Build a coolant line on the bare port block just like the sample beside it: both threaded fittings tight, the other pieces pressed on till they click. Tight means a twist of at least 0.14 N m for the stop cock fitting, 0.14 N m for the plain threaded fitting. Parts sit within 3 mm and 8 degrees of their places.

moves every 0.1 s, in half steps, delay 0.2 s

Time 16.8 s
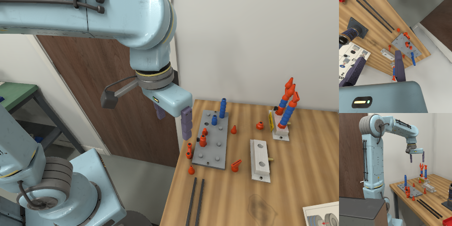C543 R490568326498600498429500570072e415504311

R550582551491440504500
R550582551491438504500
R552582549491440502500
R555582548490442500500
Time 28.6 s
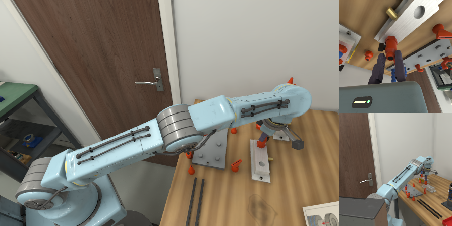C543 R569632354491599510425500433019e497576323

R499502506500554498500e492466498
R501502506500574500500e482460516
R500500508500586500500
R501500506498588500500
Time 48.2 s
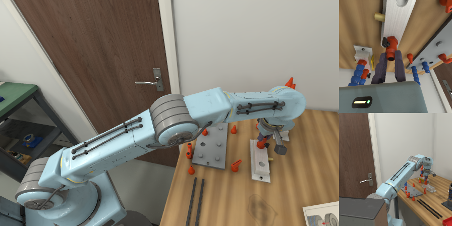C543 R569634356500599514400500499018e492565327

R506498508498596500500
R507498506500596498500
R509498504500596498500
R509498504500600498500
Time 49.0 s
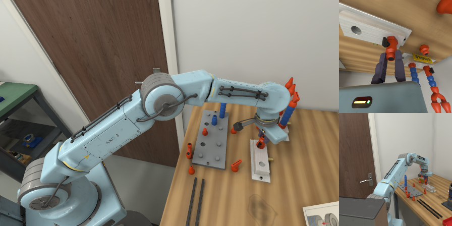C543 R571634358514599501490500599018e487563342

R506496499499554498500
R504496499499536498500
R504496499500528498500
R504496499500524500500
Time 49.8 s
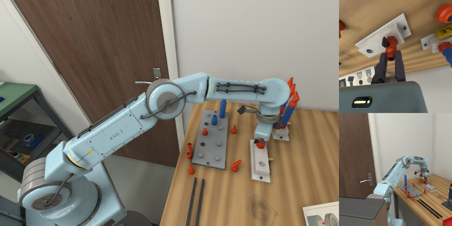C543 R573634357511599492557500582018e488570347

R502496500500508500500
R502496500500508500500
R502496500500508500500
R500500500500498500500
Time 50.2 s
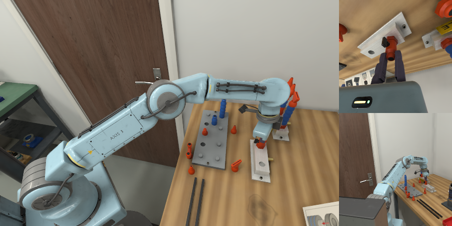C543 R573634357511599491562500578018e488571347

hold
hold
hold
hold
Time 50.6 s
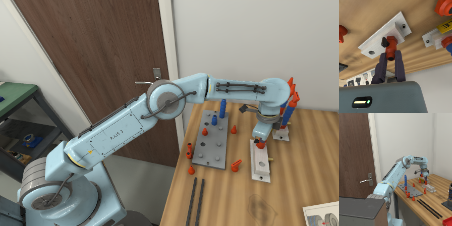C543 R573634357511599492563500578018e488570347

R500500500500498500512
hold
hold
hold
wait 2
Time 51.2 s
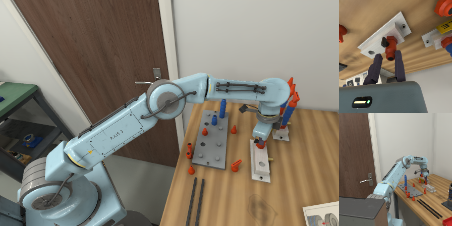C543 R573634357511599492562499578030e488570347

R503494505
R506484510500498500500
R508470520497486497500
R509458533495470497500
R509464549496452493500
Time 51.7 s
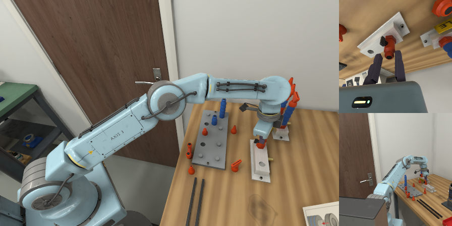C543 R574632358512599492560500580030e489571347

R513480559496440491500
R512494564496434489500
R513504560497432487500
R510508556499432487500
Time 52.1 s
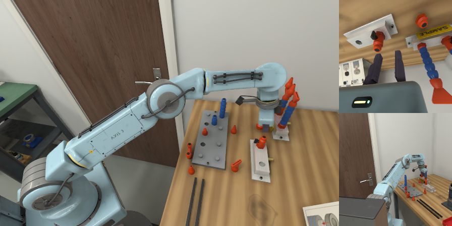C543 R576625370520598494526500596030e488572349

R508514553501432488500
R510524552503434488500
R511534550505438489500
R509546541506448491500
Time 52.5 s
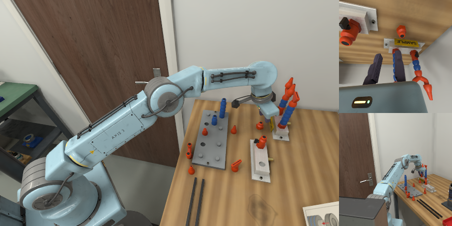C543 R578628382529595507475500597030e487572350

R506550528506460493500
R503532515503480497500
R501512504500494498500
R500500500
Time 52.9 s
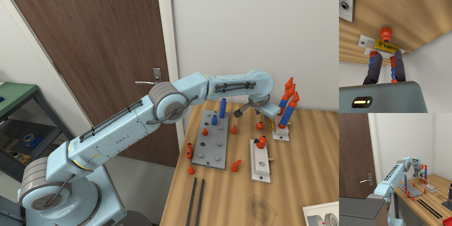C543 R579637390530593521443500582030e490577348

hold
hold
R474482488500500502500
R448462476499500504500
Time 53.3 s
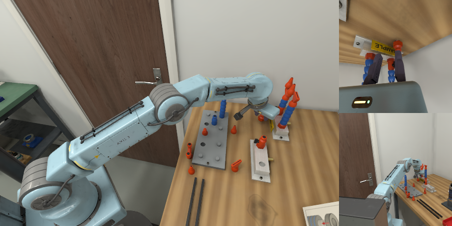C543 R580638390531593521442500581030e490577348

R428438467496500507500
R415432461491500510500
R407424458491500514500
R406418455490502516500
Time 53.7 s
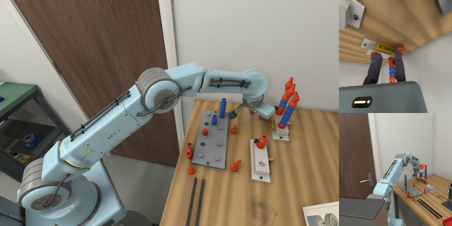C543 R568628384527594520442500581030e480553345

R410420456488502518500
R407420458485500519500
R405418457485498519500
R409420458488500518500
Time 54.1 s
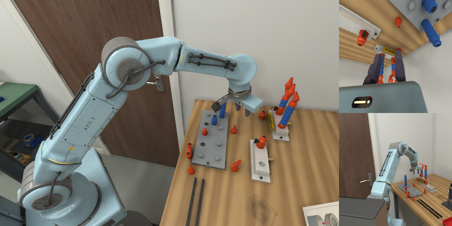C543 R547611375516598512442500582030e465533341

R409420458490500516500
R409422458490500516500
R415432461491500512500
R427452469494500509500
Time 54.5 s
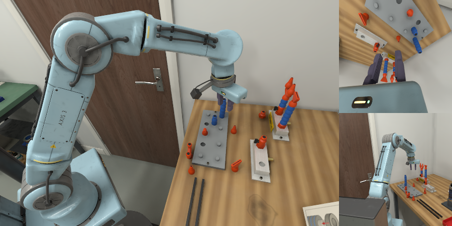C543 R527594365505600504442500581030e450520334

R457474480
R485490492
hold
hold
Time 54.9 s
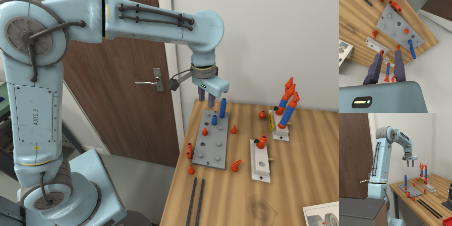C543 R514585359500600500442500581030e441514330

hold
hold
R503500497499498498500
R506500493495494495500
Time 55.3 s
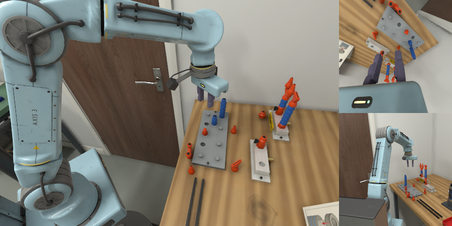C543 R514585359500600500442500581030e441514330

R509502490492492492500
R511502486490490489500
R512500482487486485500
R517498479484482482500
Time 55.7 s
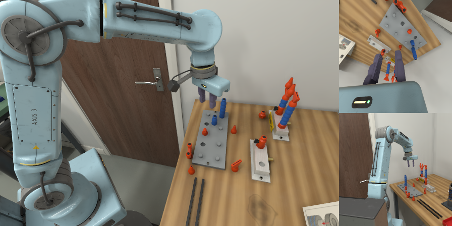C543 R516585357506600495438508578030e440514331

R520496478482478481500
R523494479480474479500
R525490479479470477500
R526486484477466474500e478492507
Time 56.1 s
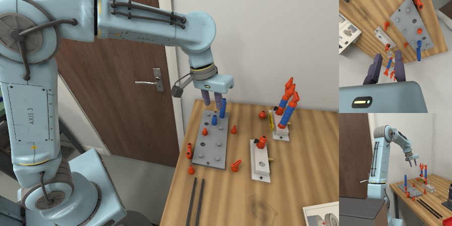C543 R521584353522596484428527564030e437513331

R527484488475462474500
R528480494473458473500
R529476501473456473500
R525474508473452473500
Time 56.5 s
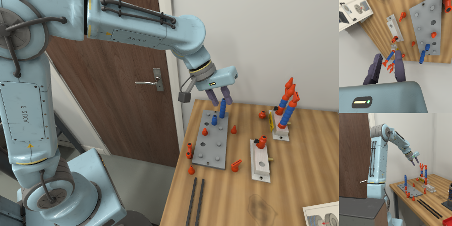C543 R527581350546586477422551535030e433511331

R520474519473446473500
R514474528473444475500
R508476537472442477500e473494500
R502480546472438479500
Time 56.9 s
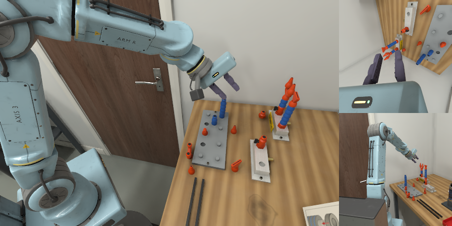C543 R531575354569571485428569493030e428509330

R492484552472436481500
R486490552473436483500
R477494556473434485500
R471498555472434487500
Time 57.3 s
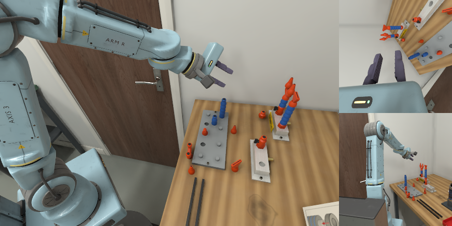C543 R530572364581558508454572448030e422507328

R470504550472434489500
R469508544471436491500e490498498
R471510534469438493500
R474512523469444493500
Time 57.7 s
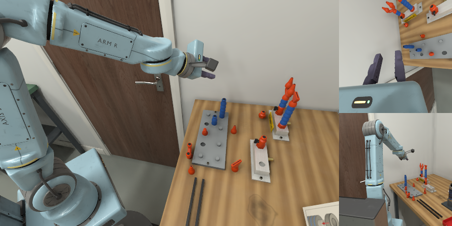C543 R523572375575556535494559420030e420507326

R482514508470452495500
R486516499470456497500
R490518491471460499500
R494518482471464501500e513502497
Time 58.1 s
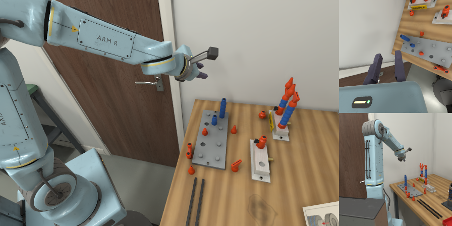C543 R518575378561563548529538412030e420507326

R496518474471468501500
R497518470473472502500
R497516470475476502500
R497516469474478504500
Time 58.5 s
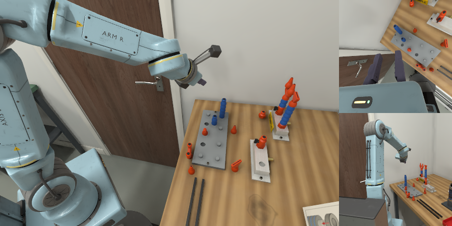C543 R517579373549573547551520416030e422507326

R498516467476482505500e511502498
R499514469479486503500e512502494
R501510471481488502500
R499508477485490503500
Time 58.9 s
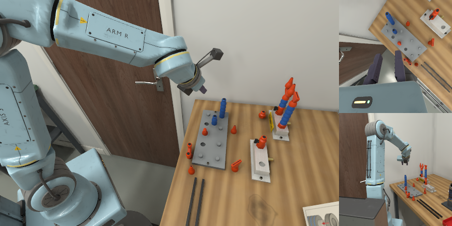C543 R517582366541582540562507422030e424507326

R498506481489492504500
R499504485491494502500
R500502492
R500502498498500501500
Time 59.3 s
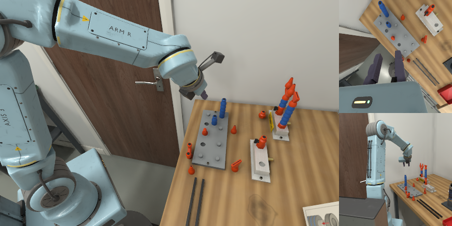C543 R516584362537586535567501426030e425508326

hold
R500500500
hold
R502500500
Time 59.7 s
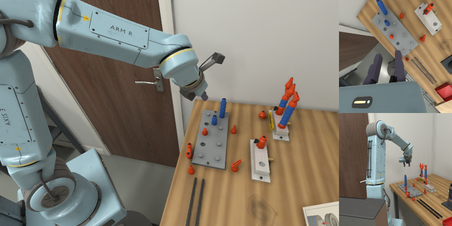C543 R516584362537587534567500426030e425508326

R522510509500500498500
R551524520503498497500
R577542530505498495500
R592556536508500492500
R596566539509500490500
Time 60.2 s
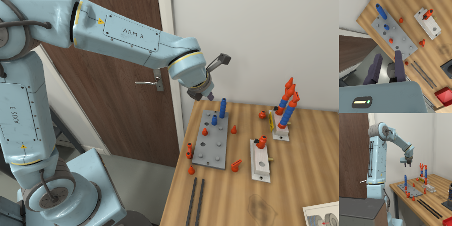C543 R526589366538585536568500427030e435512332

R594568536511498488500
R594568536511498486500
R594566536514498485500
R594568538514498485500e595570487
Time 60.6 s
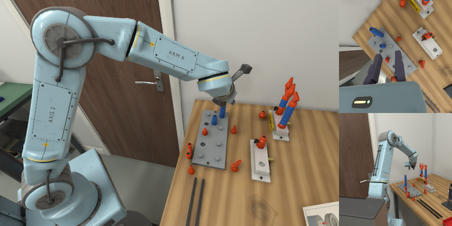C543 R547603374545579542568500427030e455524338

R594568536514500485500
R596568537514500485500
R594568538513498487500
R594568538511498486500
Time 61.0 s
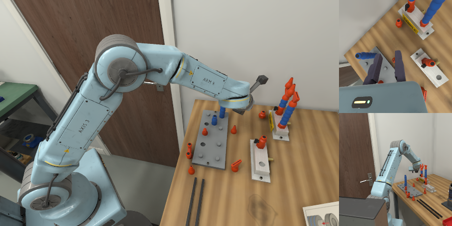C543 R568618383552569549569500427030e475541336

R593568540509498488500
R586560537508498492500
R570548533506500493500
R541528520
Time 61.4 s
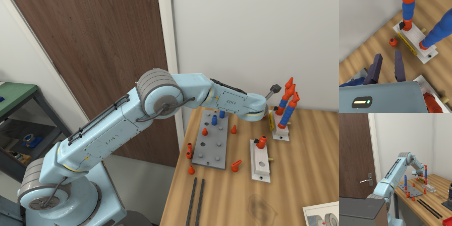C543 R587633391556562555570500428030e489566340

R514510509
hold
hold
R501498504500522502500
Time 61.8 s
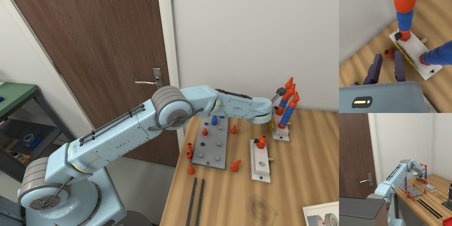C543 R593636393558560555569500428030e492575342

R501496506497544505500
R498494510497546505500
R501496506497540503500
R500498502498536501500
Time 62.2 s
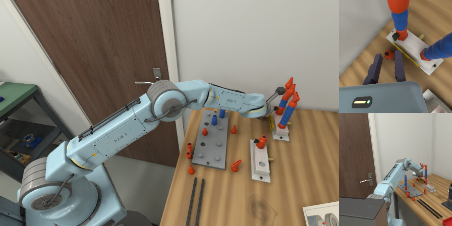C543 R593636395567563540550501414030e486574353

R497498505498534501500
R499498506497536503500
R498500508499536504500
R498502508500534502500
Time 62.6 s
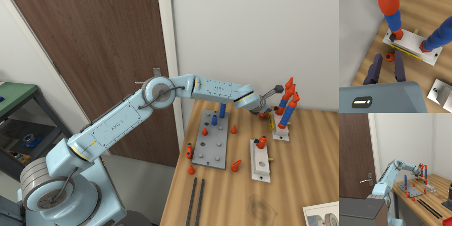C543 R593636395573565520526500403030e479581368

R499504506498532501500
R497504505498520501500
hold
hold
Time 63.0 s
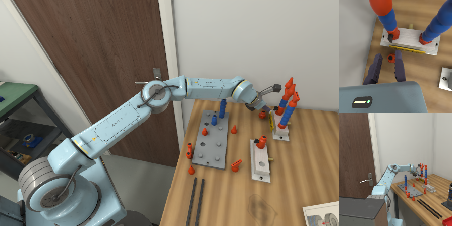C543 R592637396574567504505500400030e477591374

hold
R501514504500492500500e502506500
R501526504500488500500
R501530502500492500500
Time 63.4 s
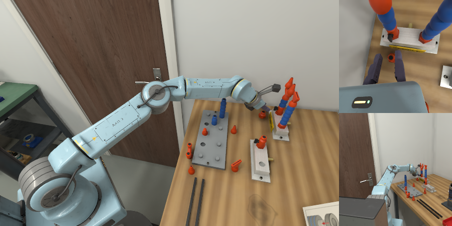C543 R592638396574567505507500400030e476591374

R502526500500496500500
R500524502
R499520506500500500494
R498514508
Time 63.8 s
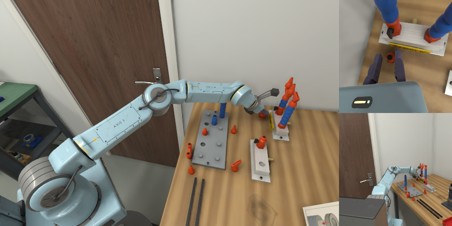C543 R593644397574567508511500401030e477594374

R500508508
hold
R500502502
hold
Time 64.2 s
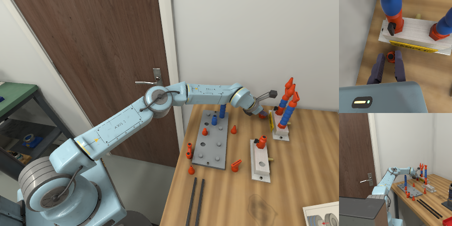C543 R592646398574567508511500401024e477596374

R500500500500500500476
hold
R500500500
hold
hold
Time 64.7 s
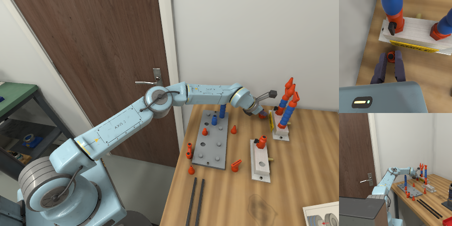C543 R592646398574567508511500401018e477596374

hold
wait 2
R491468496500496500500
R480440487500490500500
R472430479502484500500
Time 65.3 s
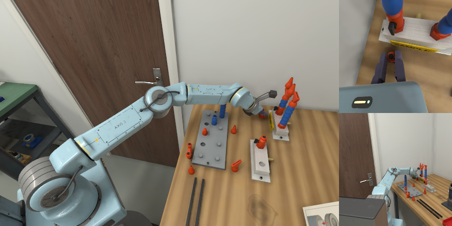C543 R592645398574567508511500401018e476593375

R470446470500478502500e489382467
R471450466500476502500
R471454466500474502500
R473464465500470500500
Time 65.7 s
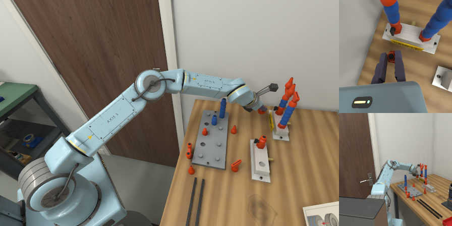C543 R586632393572567518525500403018e474568369

R477470460500468500500
R477470458500470502500
R476470453500464502500
R470470435501450502500e514454396
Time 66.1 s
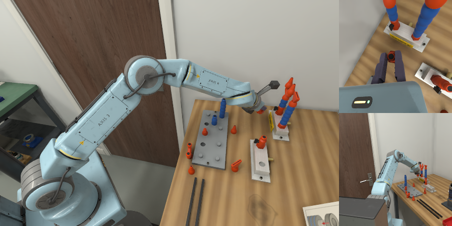C543 R580624385567567533545499411018e476551350

R466472418502440500500
R464480407502434500500
R464490399500430502500
R466504389500428502500
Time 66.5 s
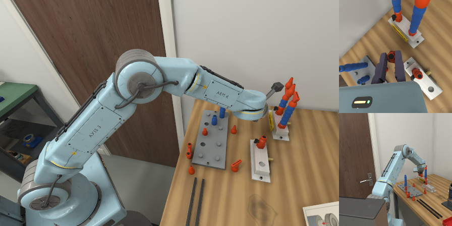C543 R573617372550566556575499434018e479543328

R467516387500430502500
R468538390500438502500
R473556397499446504500
R480570419499458504500
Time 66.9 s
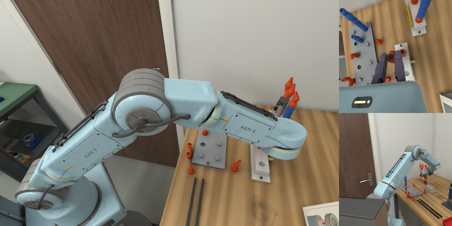C543 R566618349516567573598499480018e486549308

R489574450500472502500
R493552478
hold
hold
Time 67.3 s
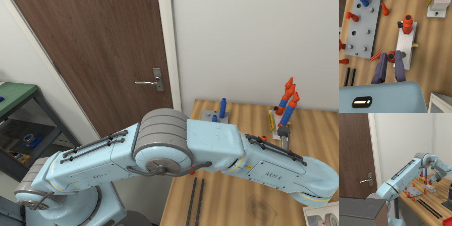C543 R562632335495566575600500507018e492561300

hold
R502502500500498500500
hold
R502502500
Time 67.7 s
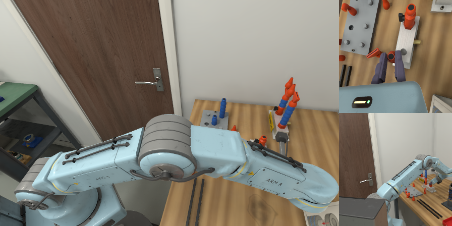C543 R562633334495567574600500507018e493562300

R505502503
R507502504
R509504506
R509504506
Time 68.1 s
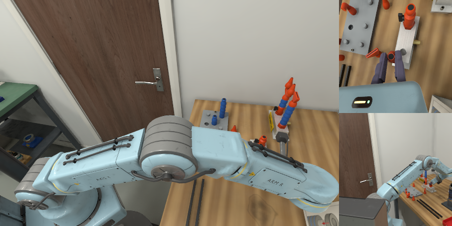C543 R563633335494567574600500508018e493563300

R511504507
R509502504
R509502504
R509504504
